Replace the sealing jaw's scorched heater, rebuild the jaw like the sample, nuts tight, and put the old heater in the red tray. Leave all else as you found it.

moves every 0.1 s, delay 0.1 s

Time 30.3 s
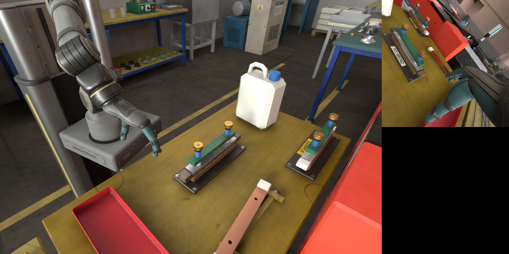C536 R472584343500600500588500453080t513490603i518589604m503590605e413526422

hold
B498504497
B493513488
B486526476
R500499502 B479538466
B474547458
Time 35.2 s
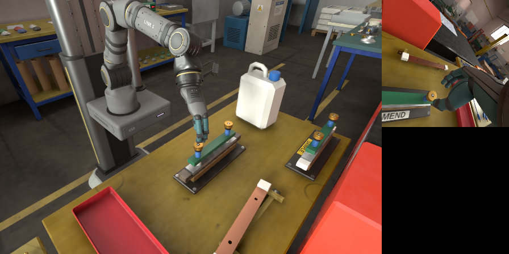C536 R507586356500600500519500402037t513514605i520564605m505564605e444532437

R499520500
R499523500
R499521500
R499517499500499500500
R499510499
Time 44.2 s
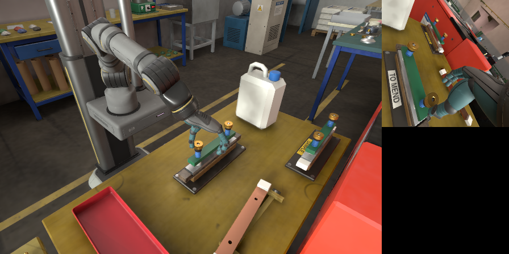C536 R513595352500600500597500476058t511499604i520571605m506570605e436543415

R513500503t500510500
R511499508t503509500
R507499512t506508501
R502499514t509505501
R496500514t511501501
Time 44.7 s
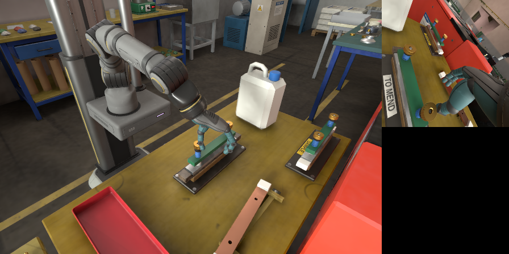C536 R517595353500600500597500477044t504513603i520571605m506570605e439545415

R490501510t511496501
R487501505t508492501
R486501500t504490501
R487501495t499488501
R489501491t496489500
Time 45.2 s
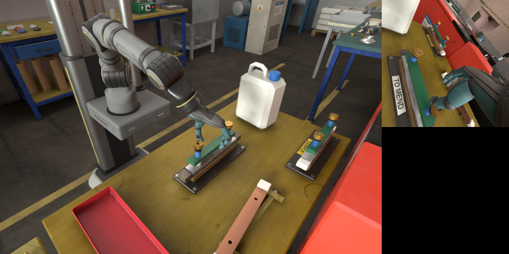C536 R514594357500600500597500477044t520513604i520571605m506570605e436541418

R493500489t494491500
R497501487t493494500
R503501488t491499500
R508500491t492503500
R511500495t494506500
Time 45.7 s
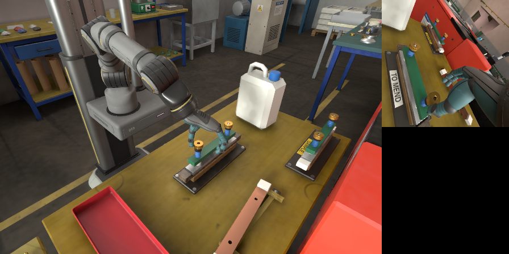C536 R512595352500600500597500476058t514500604i520571605m506570605e436543416

R512500498t497507500
R512500503t501508500
R511499507t504507501
R508499507t506506501
Rt508502501
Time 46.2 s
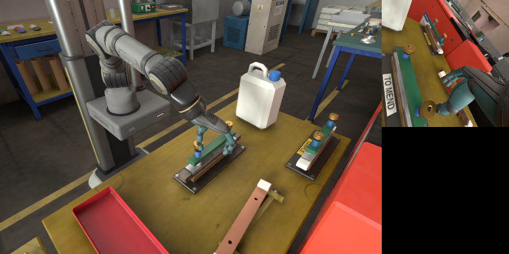C536 R517595352500600500597500477047t505510604i520571605m506570605e439545414

R501500503t509499501
Rt507496500
Rt505495500
Rt503494500
Rt501493500
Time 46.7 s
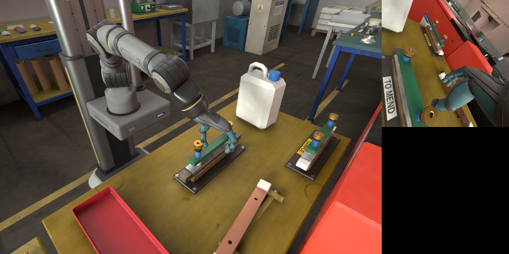C536 R518594353500600500597500477044t515513604i520571605m506570605e439545415

R498500503t500492500
R496500507t499491500
R493500509t498491500
R490500508t497490500
R487500505t495489500
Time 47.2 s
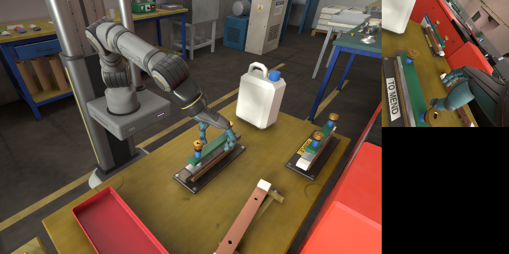C536 R517594356500600500597500477046t518511604i520571605m506570605e438543416

R486500500t493491499
R487500496t492495499
R489500493t492499499
R487500495t494503500
R480500499t496505500
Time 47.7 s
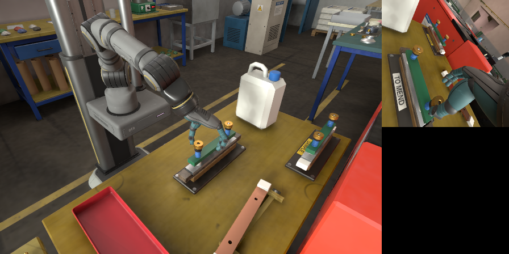C536 R512595356500600500597500476057t511500604i520571605m506570605e435541418

R480501502t500506501
R486501503t503505501
hold
Rt503502500
hold
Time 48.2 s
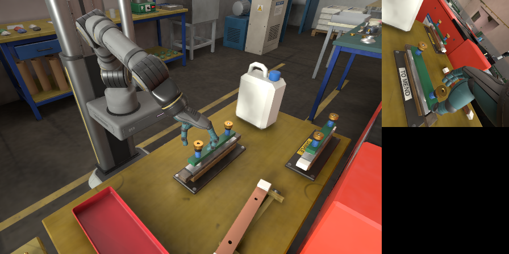C536 R506595356500600500597500476051t512507605i520571605m506570605e432539420

Rt501501500
Rt500502500i500497500m500497500
Rt500505500i500495500m500495500
hold
Rt500505500i500495500m500495500
Rt500504500i500495500m500495500
Rt500504500i500495500m500495500
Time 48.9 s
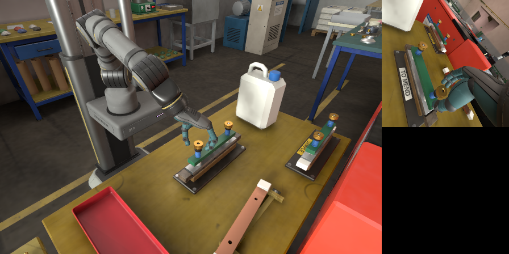C536 R506595356500600500597500477039t513513605i520565605m506565605e432539420

Rt500504500i500495500m500495500
Rt500504500i500495500m500495500
Rt500504500i500495500m500495500
Rt500504500i500494500m500495500
Rt500505500i500494500m500495500
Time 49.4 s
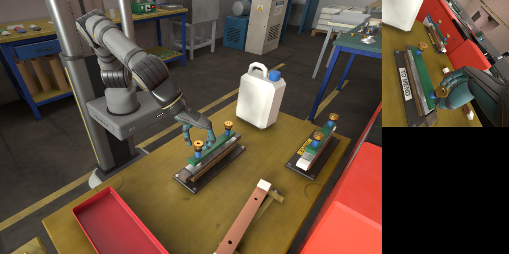C536 R506595356500600500597500477026t513518605i520557606m506557605e432539420

Rt500505500i500494500m500495500
Rt500505500i500500499m500500499
Rt500502499i500497499m500498499
Rt500508498i499494498m499495498
Rt501513496i499490497m499492497
R500499500500498500500t501516495i498489497m499491496
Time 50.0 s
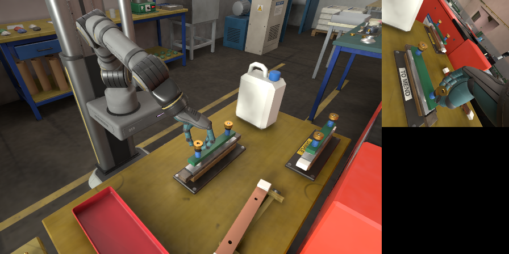C536 R507595356500600500597500477019t513522604i520555606m505555605e432539420

R499498500500492500500m500492497
R499497499500484500500
R499496499500479500500
R499494499500478500500m500492497
R500488500500485500500
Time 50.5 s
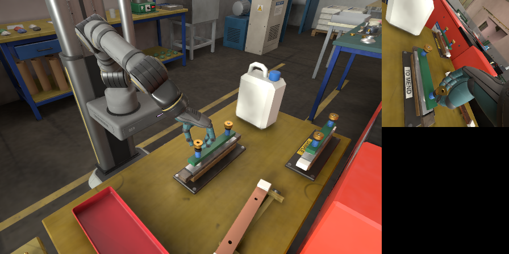C536 R507594356500600500600500494018t513523604i520554606m505554605e432541416

R497483500500493500500
R489486501500504500500
R479494501500512500500
R470506502500519500500
R465515503501522500500
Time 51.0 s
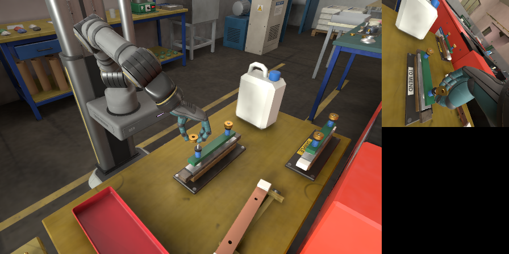C536 R502590356500600500600500496018t513523604i520554606m505553605e430541416

R463522503501523500500
R463527502501524500500
R465530502500524500500
R468532502500524500500
R471534502500524501500
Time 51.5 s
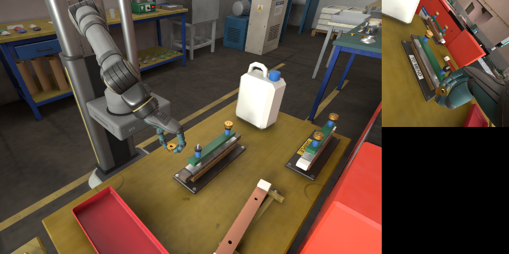C536 R489599357500600500594500466018t513523604i520554606m505553605e424533428

R475536502500524501500
R481539501500523501500
R486540501500521500500
R492535500500515500500
R496528500
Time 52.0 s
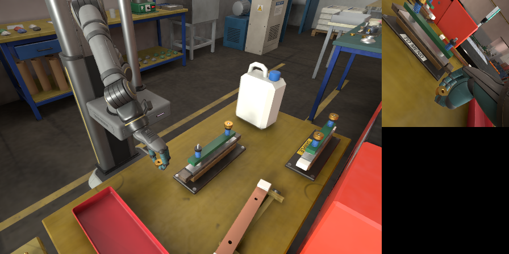C536 R478616358500600501575500434018t513523604i520554606m505553605e424531433

R500518500
R500511500
hold
hold
hold
R500501500t501511497i499493498m500495498
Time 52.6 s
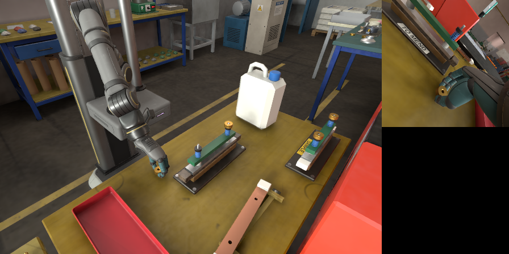C536 R478622358500600500572500431018t513523604i520554605m505553605e424532430

Rt500503500i500498500m500499500
R500500500t500499500i500501500m500501500
Rt500499500i500502500m500502500
Rt500499500i500503500m500502500
Rt500499500i500503500m500503500
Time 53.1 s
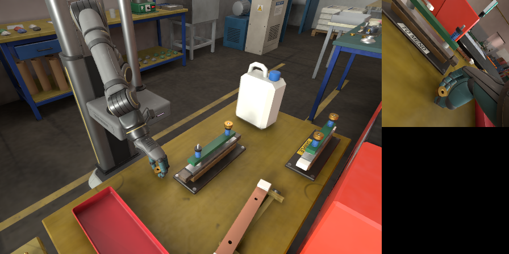C536 R478622358500600500572500431022t513520604i520554605m506555605e424532430

Rt500494500i500509500m500507500
R500498500t500493500i500510500
R500487500t500495500i500510500m500505500
R501473500t500499500i500504500
R505455499t500501500i500499500
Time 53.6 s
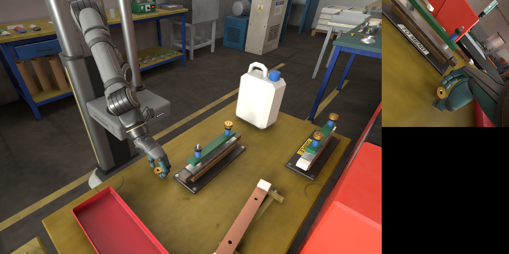C536 R478620358500600500572500431037t512514604i520565605m506562605e425531431

R511444499
R519438498
R527439498i500499500
R537444497i500499500
R545451497
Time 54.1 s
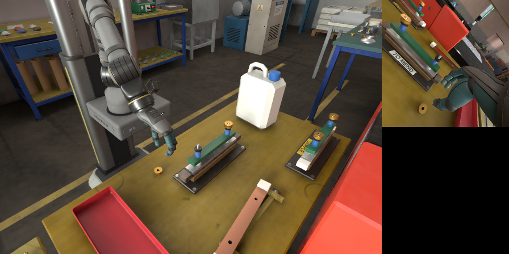C536 R485597357500600500572500431035t513515604i520563605m506562605e428528439

R551467496
R552486496
R542511497
R528529498
R514533499
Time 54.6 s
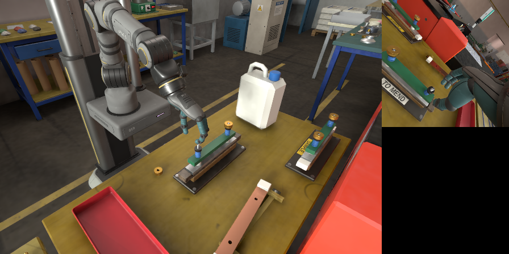C536 R504589356499600501572501431035t513515604i520563605m506563605e434531433

R506528499e501505491
R501517499e498503494
hold
hold
hold
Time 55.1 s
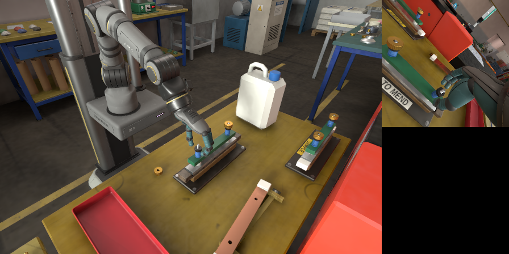C536 R507598356500600500572500431035t513515604i520563605m506563605e435533429

hold
Rt500505500i500495500m500495500
hold
Rt500505500i500494500m500495500
Rt500505500i500494500m500495500
Rt500504500i500494500m500495500
Rt500504500i500494500m500495500
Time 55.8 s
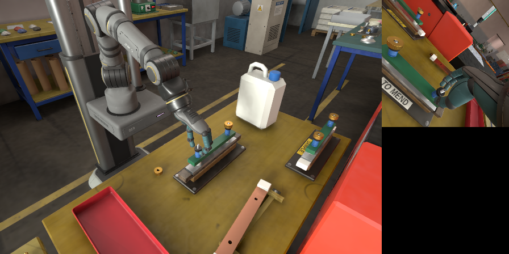C536 R507598356500600500572500431023t513521605i520556606m506557605e435533429

Rt500504500i500494500m500495500
Rt500504500i500494500m500495500
Rt500500499i500499500m500495500
Rt501505499i499496499m500498499
Rt501511496i498494497m499496497
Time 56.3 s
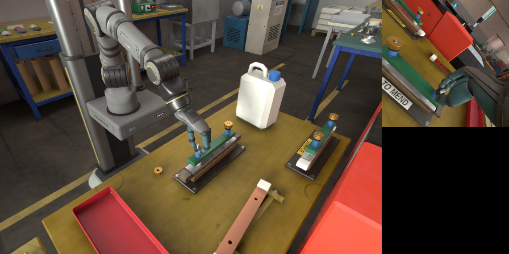C536 R507598356500600500572500431015t512524605i521551606m506551606e435533429

Rt502516496i498491497m499495497
R500494500t501512497i499493498m500496498
R500484500
R498472500i499492497m500495498
R495464502t501511497i498492497
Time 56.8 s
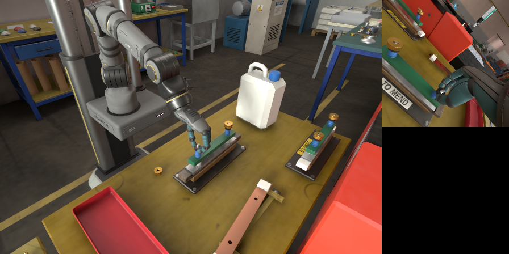C536 R507596356500600500572500431012t513525604i521551606m505551605e435533429

R485470506t501512497
R471489512t502513496
R461513516
R458533517
R462547516m500494497
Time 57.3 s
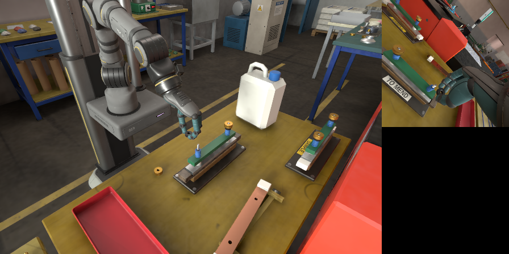C536 R499588359500600500572500431012t512525604i520550606m505551605e431529437

R468556513t503514495i499492497
R476560510t503515495
R484560507
R490552504i498491497
R495539502m499493497
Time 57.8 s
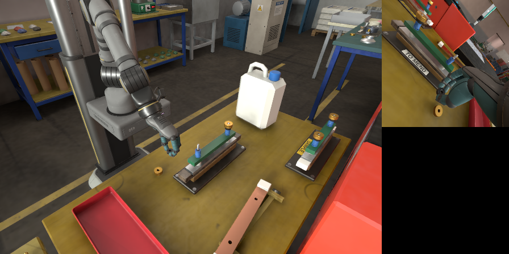C536 R486611365500600500572500431012t512526604i521550605m506550605e428528439

R498526500
R500514500
R500507500
hold
hold
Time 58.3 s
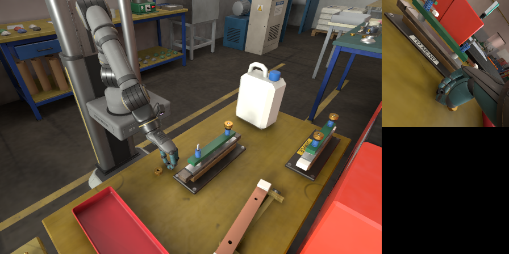C536 R485622365500600500572500431012t512526604i521550606m505550605e427530434

hold
Rt501508498i499495499m500497499
R500500499t499500500i500499500m500499500
Rt500499500i500501500m500501500
Rt500499500i500502500m500502500
Rt501499500i500503500m500503500
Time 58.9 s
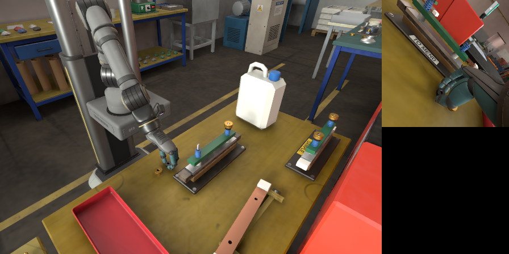C536 R485622365500600500572500431015t511523604i521550606m505551605e427530434

Rt501498500i500504500m500503500
R501500500t501494500i500511500m500507500
R501498500i500512499
R500489500t500498500i499511499m500505500
R500478500i499503500
